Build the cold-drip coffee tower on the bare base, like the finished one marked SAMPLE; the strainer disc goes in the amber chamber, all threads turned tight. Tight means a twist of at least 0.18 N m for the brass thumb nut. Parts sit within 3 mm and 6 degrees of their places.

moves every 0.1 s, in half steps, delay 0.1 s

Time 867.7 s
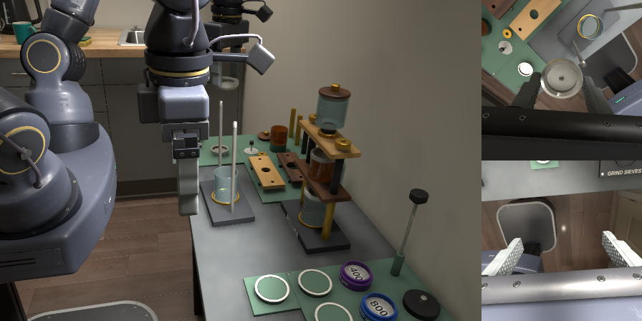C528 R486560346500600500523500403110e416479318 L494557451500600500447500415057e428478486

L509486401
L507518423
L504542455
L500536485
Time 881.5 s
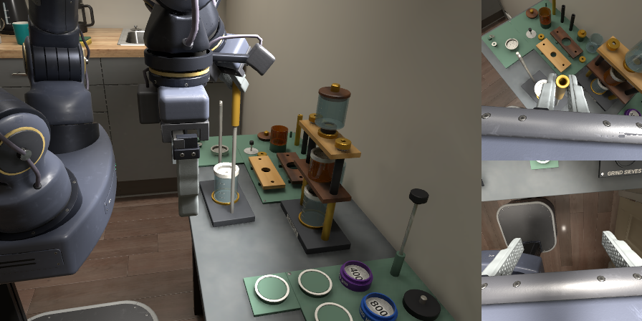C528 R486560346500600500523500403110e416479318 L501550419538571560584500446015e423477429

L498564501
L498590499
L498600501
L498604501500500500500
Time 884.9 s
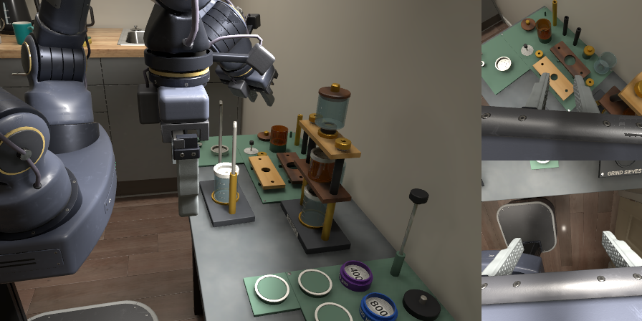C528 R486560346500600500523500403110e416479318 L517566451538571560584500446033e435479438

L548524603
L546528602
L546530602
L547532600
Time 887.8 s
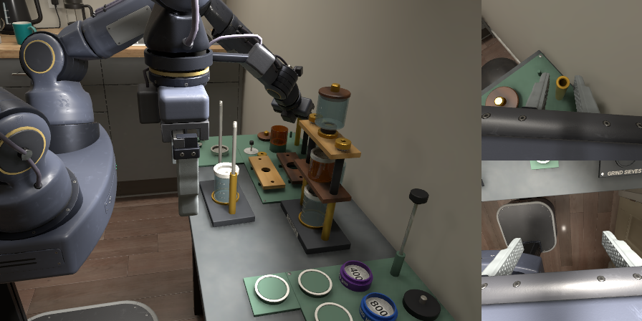C528 R486560346500600500523500403110e416479318 L550606518538571559584500446033e471513465

L498498501
hold
hold
hold
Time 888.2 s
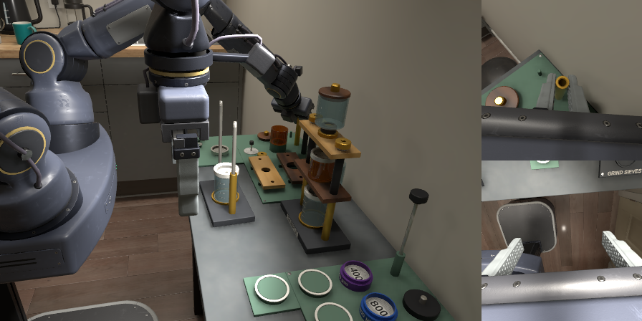C528 R486560346500600500523500403110e416479318 L550606518538571559584500446015e471513465

hold
hold
L498472499e491484510
L498446501e481468515
L496426499e475456516
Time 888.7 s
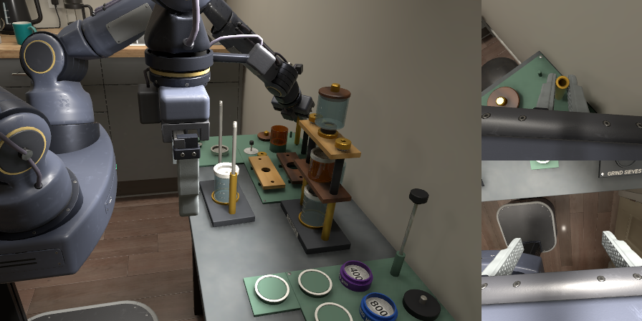C528 R486560346500600500523500403110e416479318 L550602518538571559584500446015e469510466

L491422495e470454510
L481416478e463444498
L467412462e452434485
L454410443e443428474
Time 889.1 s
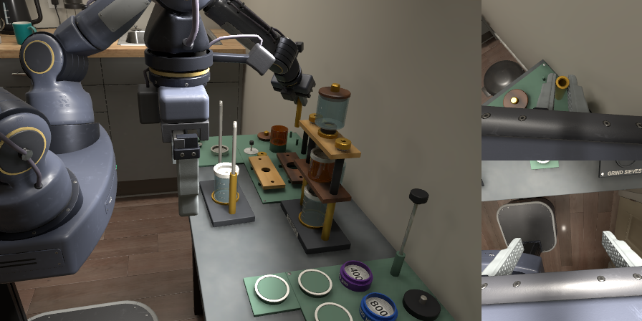C528 R486560346500600500523500403110e416479318 L547585514538571559584499446015e461498466

L446420435e440432471
L439426427e436436470
L438432426e435442471
L435436421e432448475
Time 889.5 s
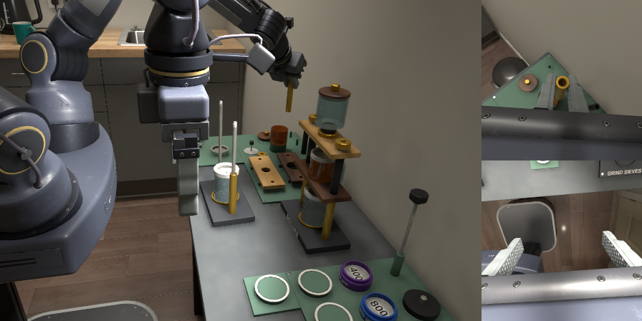C528 R486560346500600500523500403110e416479318 L536570499539571559584499446015e448484460

L434440423
L433442421
L433444421
L433448419
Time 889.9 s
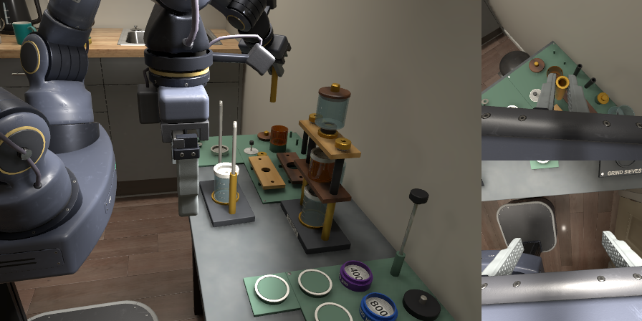C528 R486560346500600500523500403110e416479318 L522558483538571559584500446015e433475457

L431448418
L431452418
L428452415
L428456415
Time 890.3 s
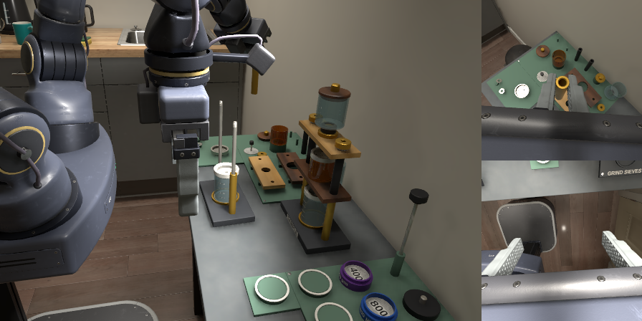C528 R486560346500600500523500403110e416479318 L507547465539571559584500446015e420470455

L429458414
L427466411
L430476416
L439496427
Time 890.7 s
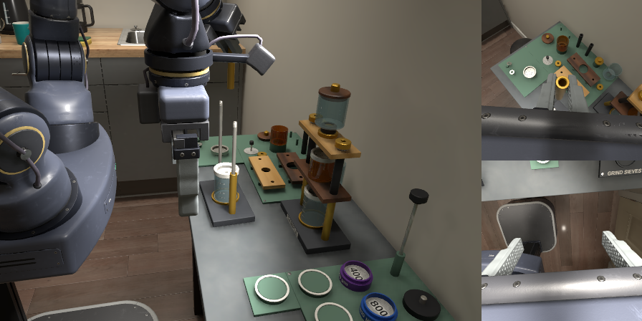C528 R486560346500600500523500403110e416478318 L494541449539571559584500446015e412468454

L456516450
L474518474
hold
hold
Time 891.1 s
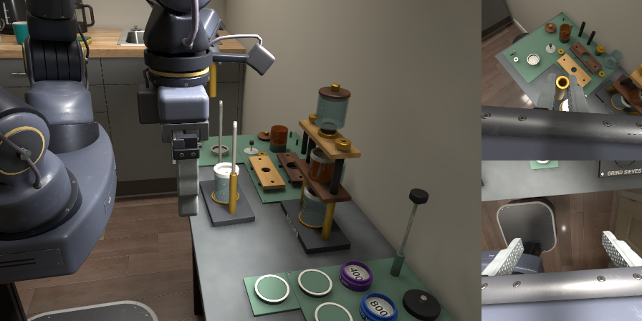C528 R486560346500600500523500403110e416479318 L488544442538571560584500446015e410468451

L499498502
L501498502
L508502515
L515506529
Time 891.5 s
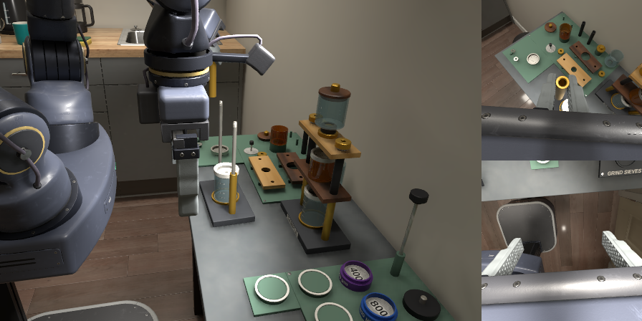C528 R486560346500600500523500403110e416479318 L490544444538571559584500446015e411468451

L519508536
L517508534
L511512522
L502516509
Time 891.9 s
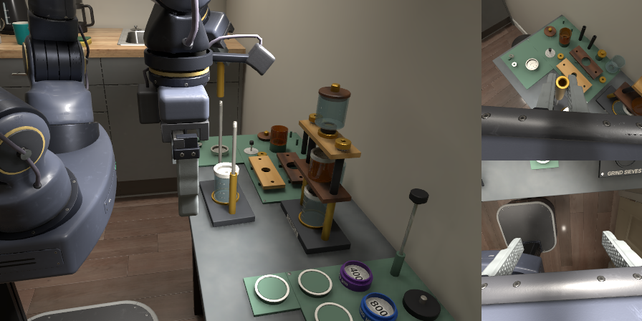C528 R486560346500600500523500403110e416479318 L493546449538571559584500446015e413468453

L498520501
L498518501
L498512501
L498506501500500500500
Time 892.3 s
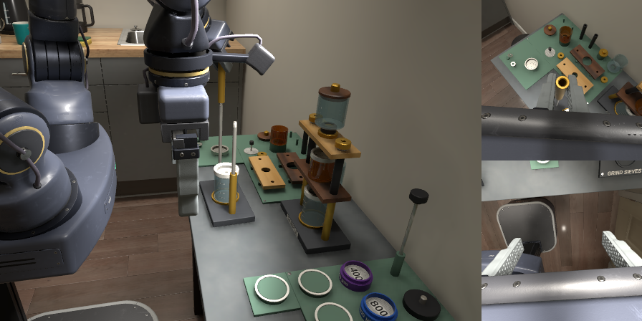C528 R486560346500600500523500403110e416479318 L493550449538571559584500446015e414469451

hold
hold
L498530499
L498564499
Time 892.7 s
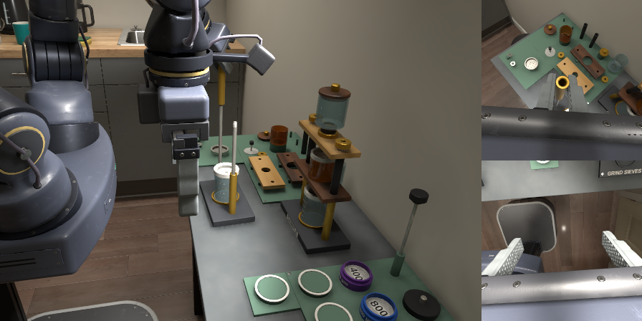C528 R485560346500600500523500403110e416479318 L493554449538571560584500446015e415469450

L498590499
L498596501
L499602502
L500606500
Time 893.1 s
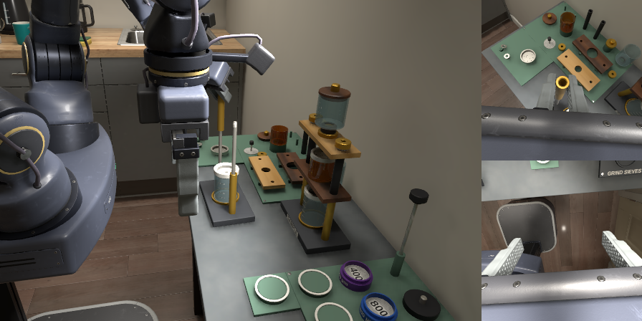C528 R485560346500600500523500403110e416479318 L493575449538571560584500446015e423474440

L500604500
L500602500
L500600500
L498590499
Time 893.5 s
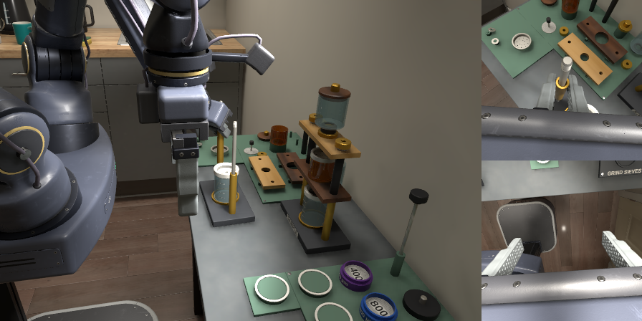C528 R485560346500600500523500403110e416479318 L493593449538571560584500446015e434484426

L498566499
L500542500
L500516500
L500504500
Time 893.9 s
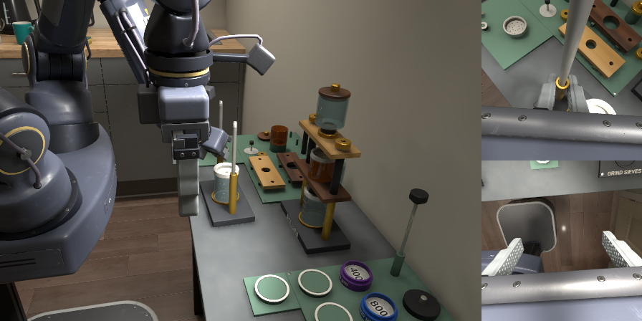C528 R486560346500600500523500403110e416479318 L493603449538571560584500446015e439490419

hold
hold
L500500500500500500514
hold
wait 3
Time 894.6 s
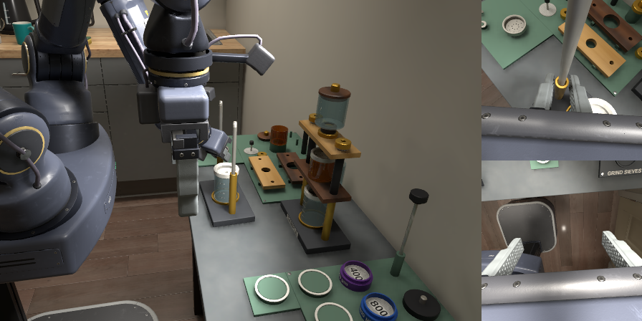C528 R486560346500600500523500403110e416479318 L493604449538571560584500446029e439491419

hold
L497480503
L498452501
L498422501
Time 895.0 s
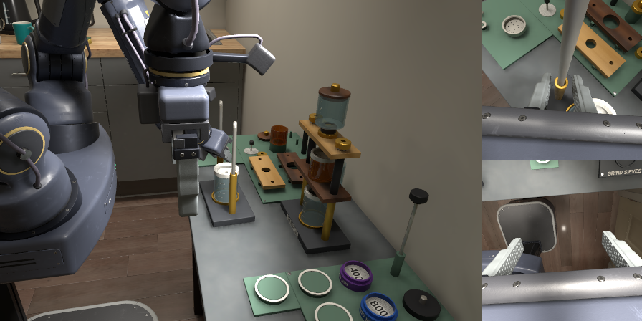C528 R486560346500600500523500403110e416479318 L493600449538571560584500446029e437488421

L496400501e453438572
L498388501
L498386501
L507394506496498499500
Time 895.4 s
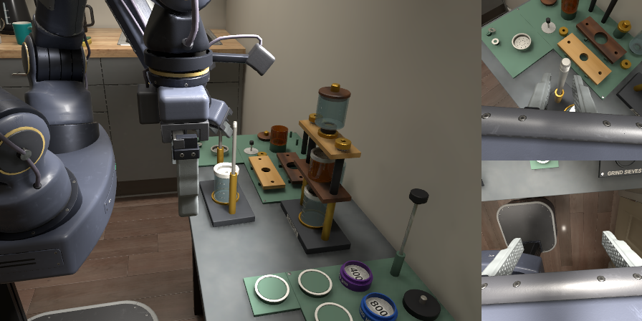C528 R486560346500600500523500403110e416479318 L493581449538571560584500446029e427476436

L519408514490494499500
L535440522481488501540
L549480526473482501500
L558512529469478500500
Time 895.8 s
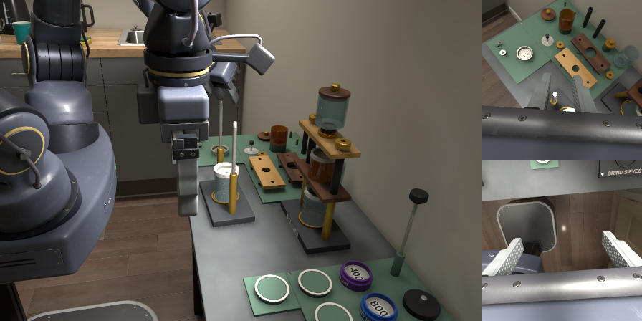C528 R486560346500600500523500403110e416479318 L500566452533578553588494453030e424472448

L560530531468478502500
L558538531468478502500
L558544531468478503500
L558548529470476504500
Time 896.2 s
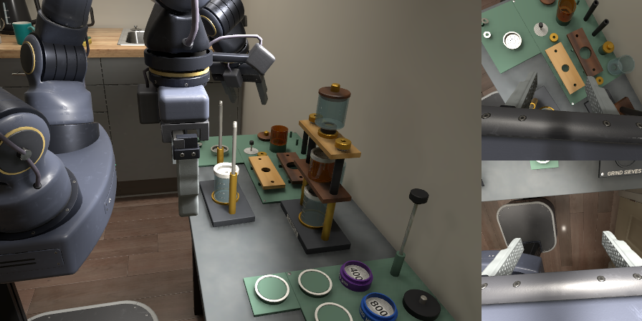C528 R486560346500600500523500403110e416479318 L512573458524589539595487470069e436477454

L558550529472476505500
L556552528472476505500
L556556528471476506500
L558562531471474508500
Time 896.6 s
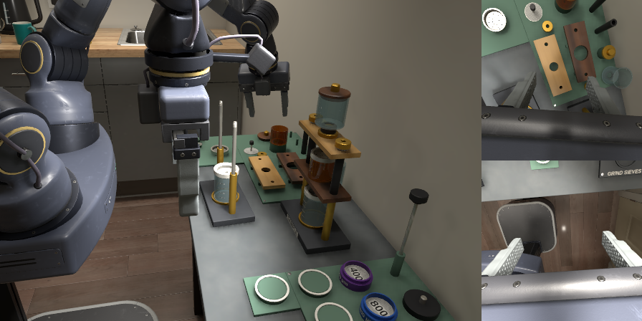C528 R486560346500600500523500403110e416479318 L523583463516595526598487488069e450486460

L558564529473476509500
L556570528475476509500
L555578528476474510500
L547580524478478511500
